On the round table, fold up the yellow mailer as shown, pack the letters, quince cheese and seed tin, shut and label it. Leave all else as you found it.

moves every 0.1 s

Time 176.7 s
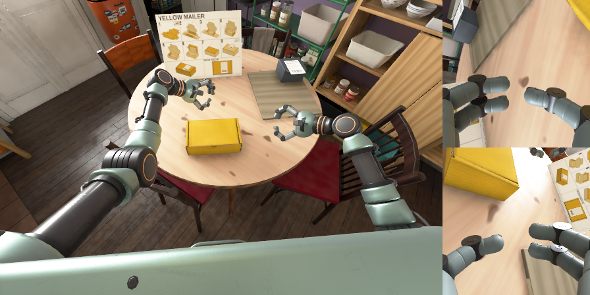C558 R555632363429548552506431572025t500479630i512521631m488520630e608614255 L489632398570559540473574438014t500517629i512485630m488485630e447598295

R562501516512508495500 L493487492511510505500i500499500
R561501516512508495500 L494487492511510505500m500499500
R561501516513508496500 L494487492511510504500
R560501516513508496500 L494486492511510504500
R560501515512508496500 L494486493510510505500
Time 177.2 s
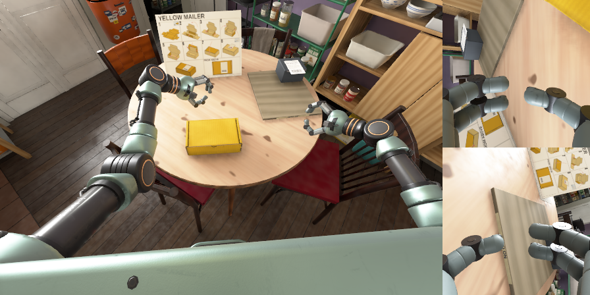C558 R587633373441539570509417554025t500479630i512521631m488520630e621602252 L486625394572557539457581460015t500517630i512485630m488485631e445601293

R559500516512508495500 L494487493510510505500
R559501516512508495500 L494488493510509504500
R559501516513508496500 L494489493509508504500
R553500513511507496500 L495490494508507503500
R540500510509505496500 L497492495506506503500
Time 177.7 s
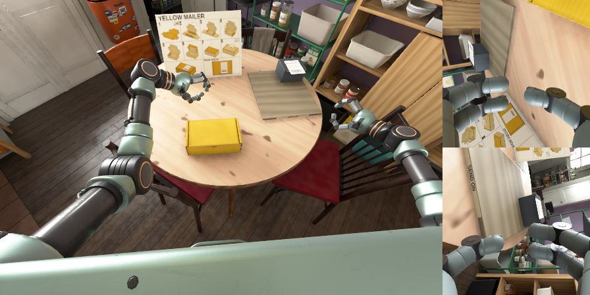C558 R618634382453527584509407535025t500479630i512521631m488520630e621601259 L484620392573557537446582481015t500517630i512485630m488485631e443602292

R525499506506504498500 L498495496504504502500
R511499502503502499500 L498497498
hold
L499498499
hold
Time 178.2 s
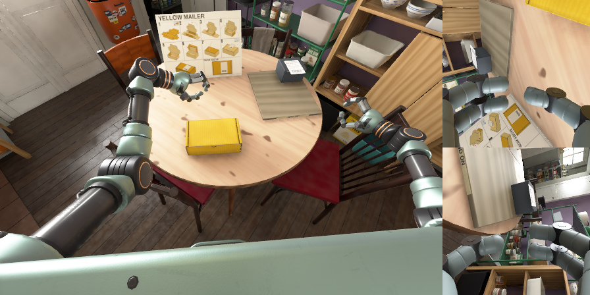C558 R625634384457523587508405529025t500479630i512521631m488520630e619601262 L483619391574557536444581486015t500517630i512485630m488485631e443602292

hold
hold
R498498500 L498499499
hold
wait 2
B500498502
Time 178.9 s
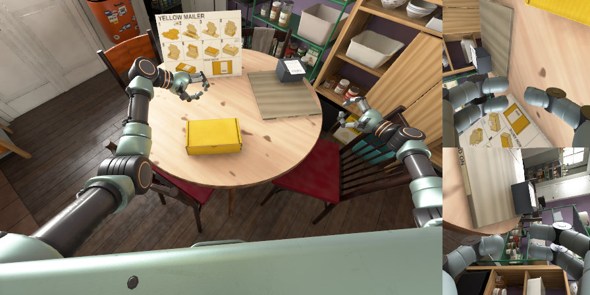C558 R625634384457523587508405529025t500479630i512521631m488520630e619601262 L483619391574557536444581486015t500517630i512485630m488485631e443602292

B501489510
B502476523
B503463536
B504452546
B505443553
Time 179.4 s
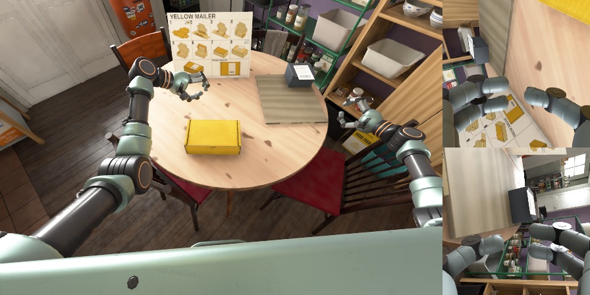C558 R625634385457523587508405529025t500479630i512521631m488520630e618601260 L483619391574557536444582486015t500517630i512485630m488485631e442602293

B506436560
B506435562
B506436562
B506439560
B506446553
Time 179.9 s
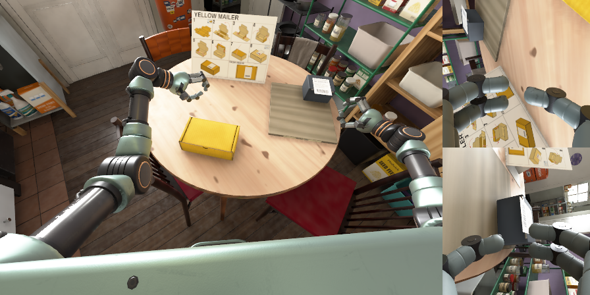C558 R625634385457523587508405529025t500479630i512521631m488520630e616601260 L483619391574557536443581486015t500517630i512485630m488485631e441602293

B505453545
B503464534
B501477522
B501490510
hold
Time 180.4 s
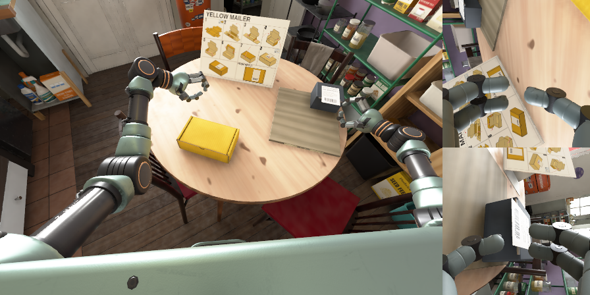C558 R624634384457523587508405529025t500479630i512521631m488520630e618601262 L482619391574557536443581486015t500517630i512485630m488485631e441602292

hold
hold
hold
hold
hold
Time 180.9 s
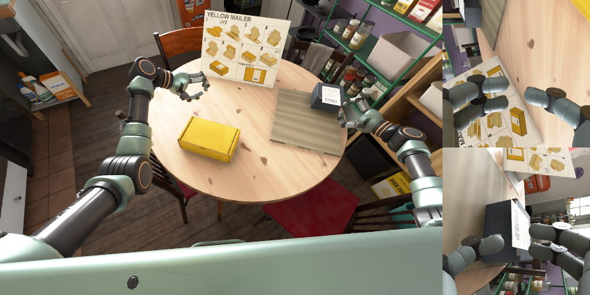C558 R625634384457523587508405529025t500479630i512521631m488520630e619601262 L483619391574557536444581486015t500517630i512485630m488485631e442602292

hold
hold
hold
hold
R495503511
R490507523
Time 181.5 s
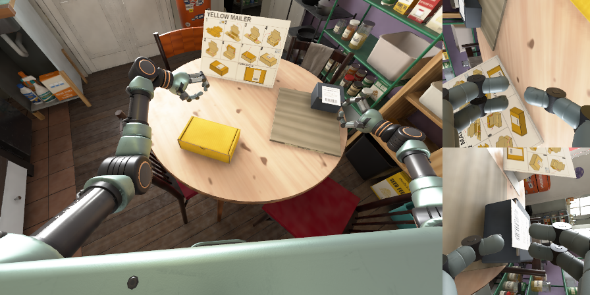C558 R625634386457523587508405529025t500479630i512521631m488520630e618601264 L483619391574557536444581486015t500517630i512485630m488485631e443602292

R487507528
R488506525499501500500
R490504520
R491503515
R494501508
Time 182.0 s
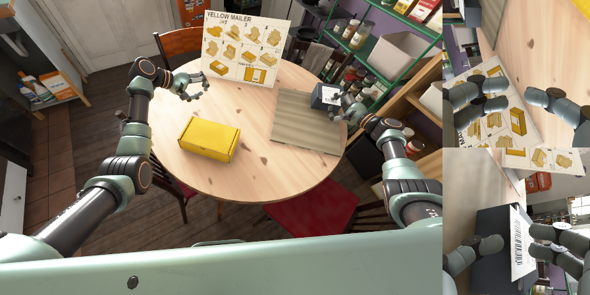C558 R619638398457523587509405530025t500479630i512521631m488520630e608602279 L483619391574557536444581486015t500517630i512485630m488485631e443602292

hold
hold
hold
R499498499
Rt500506500i500496500m500496500
Ri500495500m500495500
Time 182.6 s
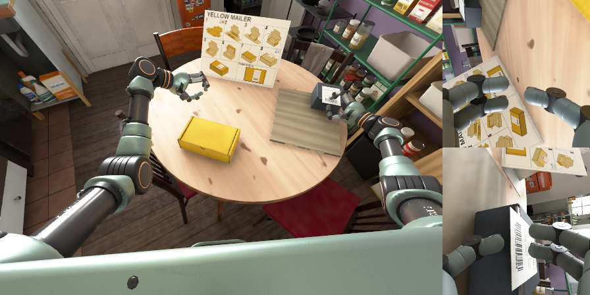C558 R619638399457524587509405530023t500480630i512520631m488519630e608602280 L483619391574557536444581486015t500517630i512485630m488485631e443602292

Rt500506500i500495500m500495500
Ri500495500m500495500
Rt500502500i500495500m500495500
Rt500502500i500495500m500495500
Rt500503500i500495500m500495500
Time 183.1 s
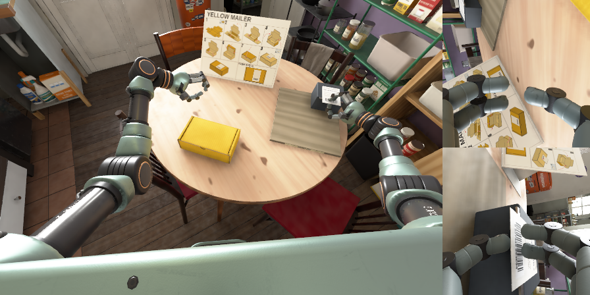C558 R619639399457524587509405530009t500486630i512512631m488512631e608602280 L483619391574557536444581486015t500517630i512485630m488485631e443602292

Rt500504500i500495500m500495500
Rt500504500i500495500m500495500
Rt500504500i500495500m500501500
Rt500505499m500501499
Rt500505499
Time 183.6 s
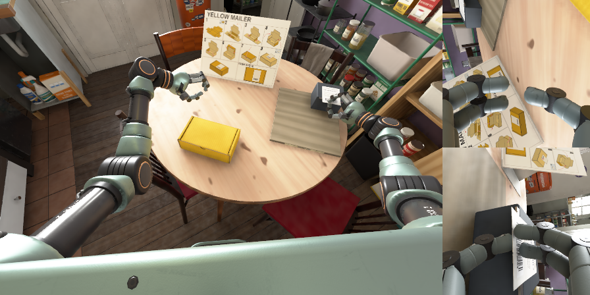C558 R619638399457524587509405530000t500491630i512506631m488510631e608602280 L483619391574557536444581486015t500517630i512485630m488485631e443602292

Rt500502498i500498498m500496498
Rt500503496i500496497m500493497
R499498497t500505495i500494496m500492497
R497497488
R493496477m500494498
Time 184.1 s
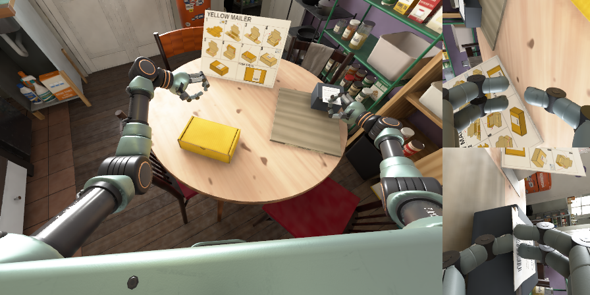C558 R619638398458523587509405530000t500491630i512506630m488508631e609602278 L483619391574557536444581486015t500517630i512485630m488485631e443602291

R490494470t500506496i500494497
R490491468m500494497
R490487467
R487484466
R480481466
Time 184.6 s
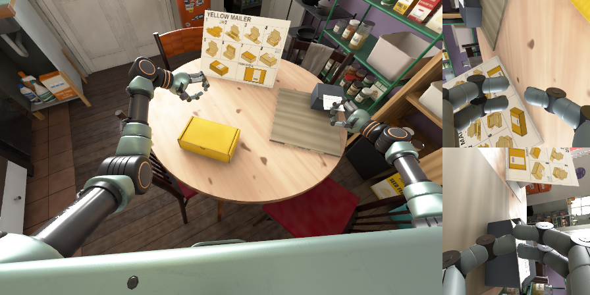C558 R614633383458524587509405530000t500492628i512505630m488507630e620602256 L483619391574557536444581486015t500517630i512485630m488485631e443602292

R471481468501498500500t500504498i500495497m500497498
R457485480501496500500t500503499i500496498m500497499
R446491493500494500500
R439494502500493501500
R439496504500494500500
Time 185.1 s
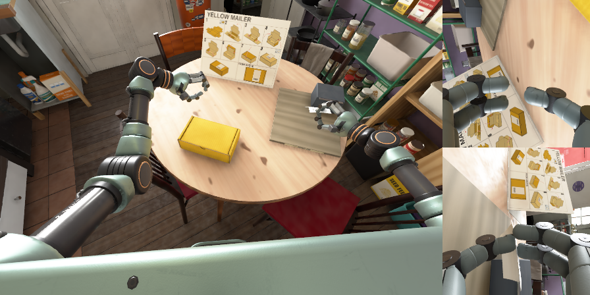C558 R591628375451524584507405531000t500492629i512505630m488507631e623601247 L483619391574557536444581486015t500517630i512485630m488485631e443602292

R439496505500494500500
R439495504500494500500
R439496504500494500500
R440496504500494500500
R439496505500493500500
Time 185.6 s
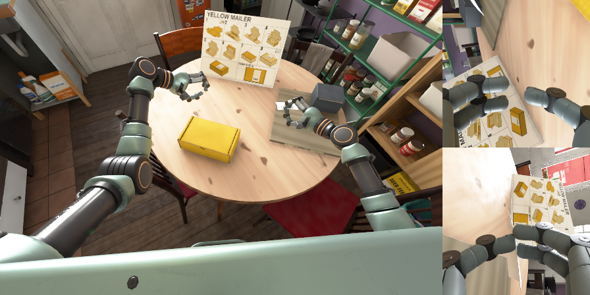C558 R559626377443523579504405531000t500492629i512505630m488507631e603618252 L483619391574557536444581486015t500517630i512485630m488485631e443602292

R439496505500493499500
R440496504500494499500
R439496504499494500500
R440496504499494500500
R438496505500494500500
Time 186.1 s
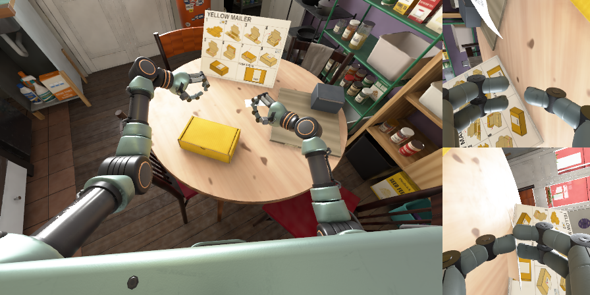C558 R528624379435524572501405532000t500492629i512505630m488507631e574628260 L483619391574557536444581486015t500517630i512485630m488485631e443602292

R440496504500494500500
R442496504500494500500
R450496503500494500500
R463497502500496500500
R480498501500498500500
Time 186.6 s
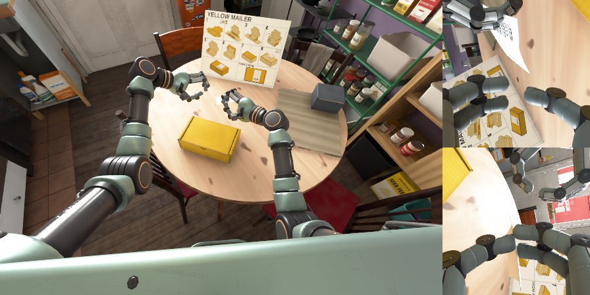C558 R501623381428523566498405531000t500492629i512505630m488507631e550627265 L483619391574557536444581486015t500517630i512485630m488485631e444602292

hold
hold
hold
hold
hold
R501500499
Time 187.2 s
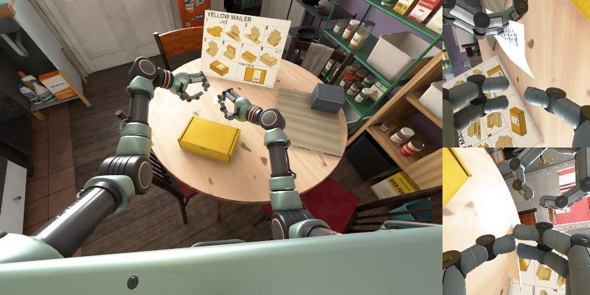C558 R499623381428523565498405531000t500492629i512505630m488507631e548626265 L483619391574557536444581486015t500517630i512485630m488485631e443602292

hold
hold
hold
B499503498
B497510491
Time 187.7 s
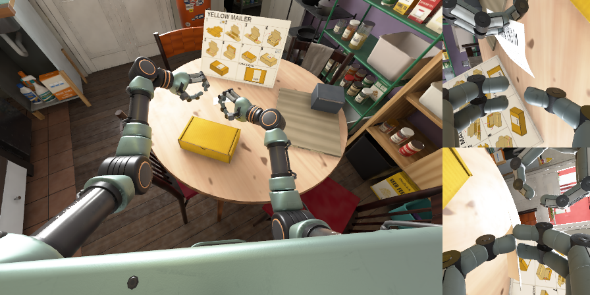C558 R499623381428523565498405531000t500492629i512505630m488507631e548627265 L483619391574557536444581486015t500517630i512485630m488485631e443602292

Rt500502499i500495497m500497497 B493522481
B490534471
B487545463
B485552456
R499499499 B484559451
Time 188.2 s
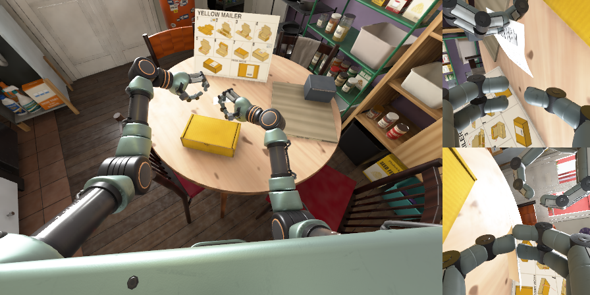C558 R499623381428523565498405531000t500492629i512504630m488507630e548627265 L483619391574557536444581486015t500517630i512485630m488485631e443602292

B483564446
B483565445
B483565444
B484562447
B484559450
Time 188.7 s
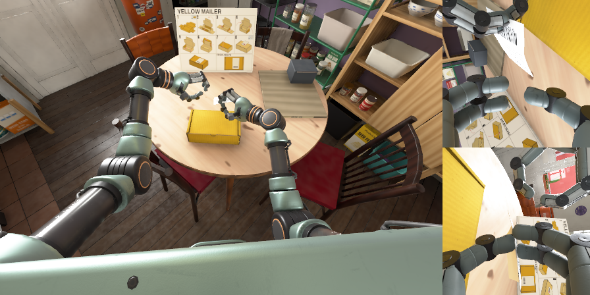C558 R499623382428523565498405531000t500492629i512504630m488507630e549627266 L483619391574557536444581486015t500517630i512485630m488485631e443602292

B486552456
B488543463
B491532472
B493520482
B497509491
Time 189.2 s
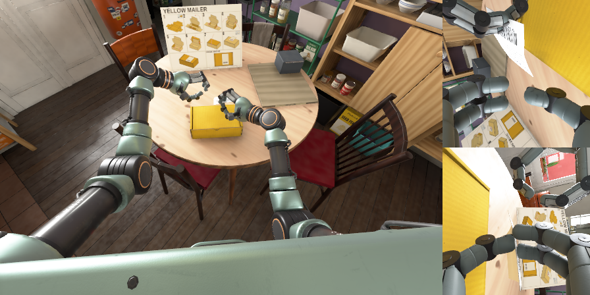C558 R500623382428524565497405531000t500492629i512504630m488507630e550627266 L484619391574557536444582486015t500517630i512485630m488485631e444602292

hold
hold
hold
hold
hold
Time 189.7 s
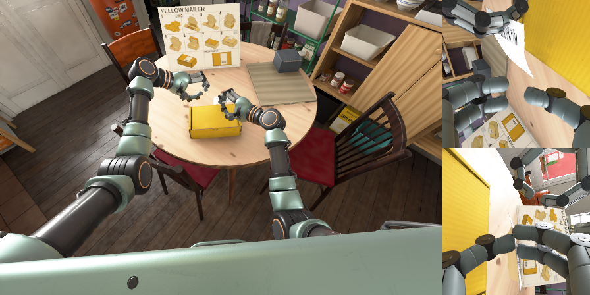C558 R499623381428523565498405531000t500492629i512504630m488507630e548627265 L483619391574557536444581486015t500517630i512485630m488485631e443602292

R493508493i500495496m500498499 L514507501
R488517488501499499500 L529517504
R490519488 L535522505
R496514492 L530521504
R499508496 L524522502
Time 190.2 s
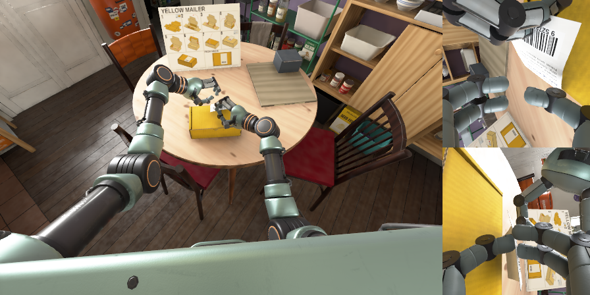C558 R496630377428523565496405531000t500492629i512504630m488507630e545627261 L495627393574557536444581486015t500517630i512485630m488485631e450601293

R500503498 L516521501
L509517500
L504512500501499500500
L501508500
L500507499
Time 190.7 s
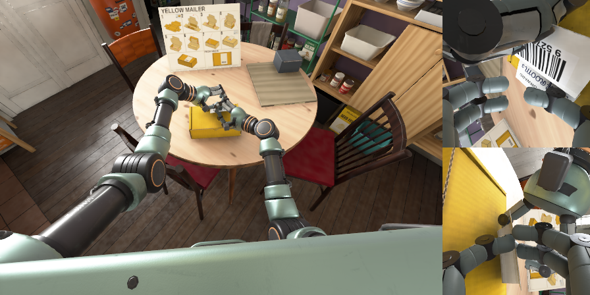C558 R496631377428524565496405531000t500491630i512504629m488506630e546628260 L500636394574557537444582486015t500516629i512485630m488485631e452600293

Ri500497498 L500505499
Rt500505497
Rt500506497i500496498m500498499
Rt500507496m500497499 Lt500503502
R500498499t500505497i500497498m500498499 Lt500504502
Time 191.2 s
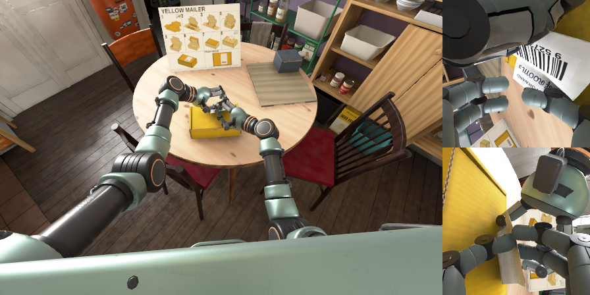C558 R496631377428524565496405531000t500491631i512504630m488506630e546628261 L500636394573557537443581486013t500514628i512485630m488485631e452600293

Rt500501499i500499499m500499499
Rt500499500i500501500m500501500 Lt500505502
Rt500497500i500502500m500503500
Rt500497500i500503500m500504500 Lt500505502
Rt500496500i500504500m500505500
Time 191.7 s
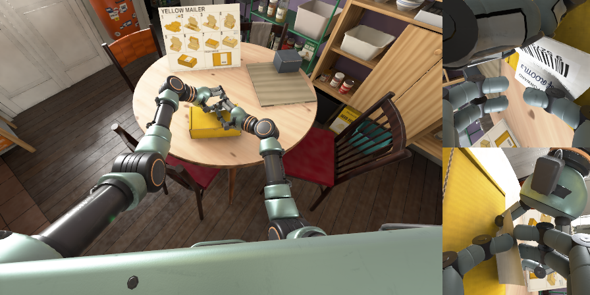C558 R496631377428523565497405530002t500488631i512506630m488508630e545628261 L500636395573557537443581486014t500516629i512485630m488485631e452600293

Rt500495499i500507500m500505500 Lt500504502
Ri500507500m500504500 Lt500504503
Rt500497498
Ri500503501 Lt500504502
R501500498
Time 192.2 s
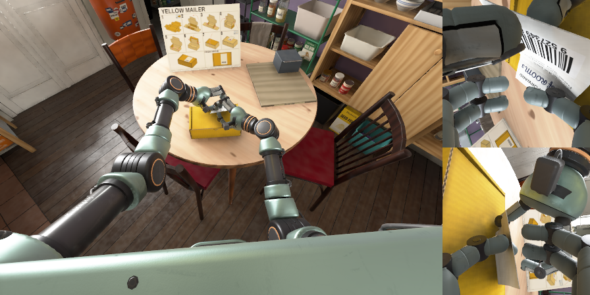C558 R496631378428523565497405530013t500484629i512514630m488513630e545628261 L500636395573557537443581486015t500516630i512485630m488485631e452600293

R504499489
R510498480
R521493479 L499502498t500505502
R531487485t500502500
R543483491t500502501 L502503495500502500500
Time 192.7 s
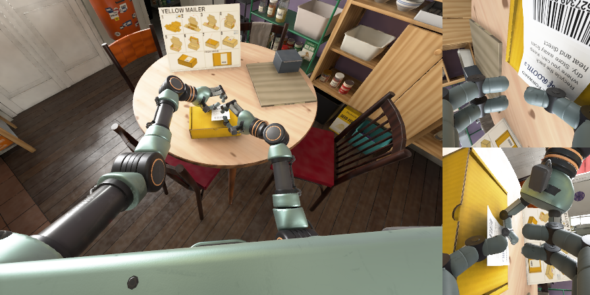C558 R504628371428524565496405531014t500483629i512514631m488513630e552630255 L500636395573557537444581486015t500517630i512485630m488485631e452600294

R551480494t500502501 L504503492499503500500
R555478496 L504504485499505499500
R554478497 L503504480499507499500
R548480497 L502504475498510499500
R540483497 L502505472498511499500t500503501
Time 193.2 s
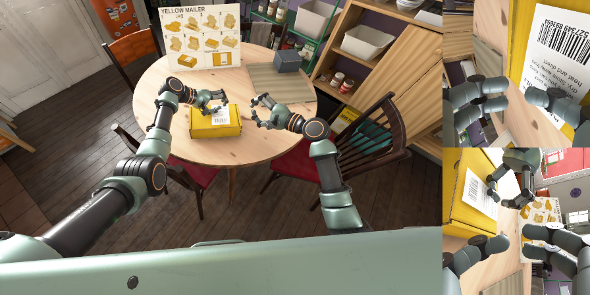C558 R530618369427524565496405531012t500485630i512514631m488513630e585626255 L502636388577558529442581492016t500517630i512485630m488485631e452602291

R522490498 L501505470497512498500
L501505470495512498500
L500505472494510499500
L500505473494507499500
L501505477495504499500
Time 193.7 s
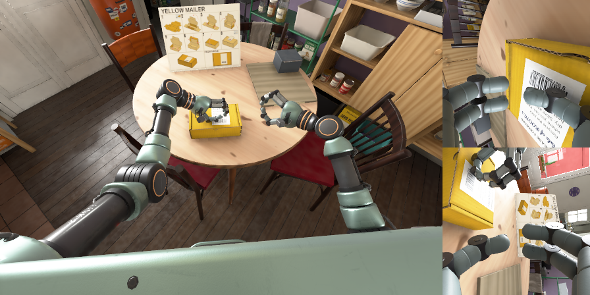C558 R536616368428524565497405531012t500485630i512514631m488513630e593623255 L503637374581558511442581497014t500516629i512485630m488485631e453606288

L502504481496502499500
L507504489
L512504497
L514503507500500499500
L512503515502499499500t500505502
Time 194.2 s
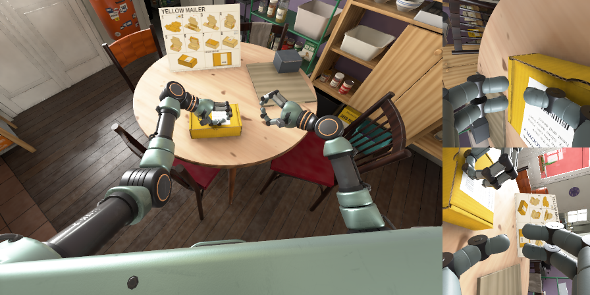C558 R536615369428523565496405531012t500485630i512514631m488513630e593623256 L507637372581558509442581496015t500516629i512485630m488485631e455606288

L507502522504495499500
L501502525505491499500
L497502527504489500500
L496502528504488500500
L496502528503487500500
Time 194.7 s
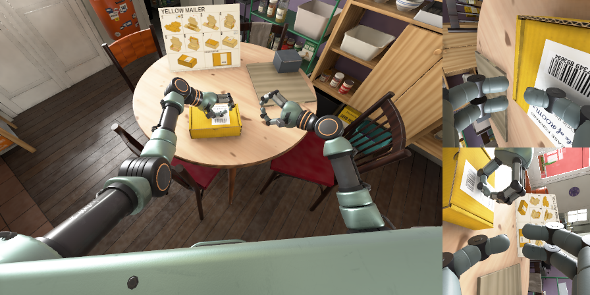C558 R536616369428523565497405531012t500485630i512514631m488513630e593623255 L508637385578558524442581493015t500517629i512485630m488485631e455601292

L496501527502488499500
L496501525501490499500
L496502521501493500500
L497502512501496500500
Lt500504503
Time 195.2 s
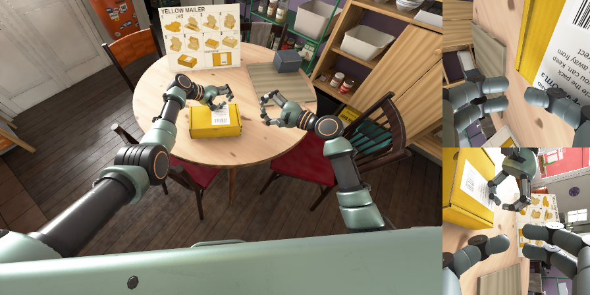C558 R536616369428523565497405531012t500485630i512514631m488513630e593623255 L507636397573558536443581486015t500517629i512485630m488485631e455595296

hold
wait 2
R500500500
R499500501 Lt500504501
R499500501 Lt500503501
hold
